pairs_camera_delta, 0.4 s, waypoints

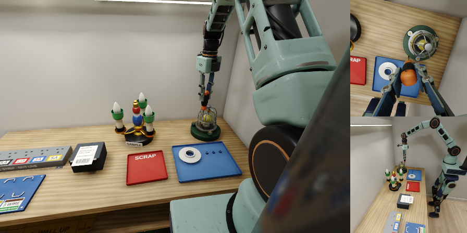R 144 -100 789, -1 86 51, 81 -29 51, 31. Base. Camera 580, 2 -86 -51

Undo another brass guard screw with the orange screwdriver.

position x=-13 y=-9 z=+14 rotation rx=-0.3 ry=+33.6 rz=+20.4 grip=-31 | base forward=+0 left=+0 turn_left=+0.0
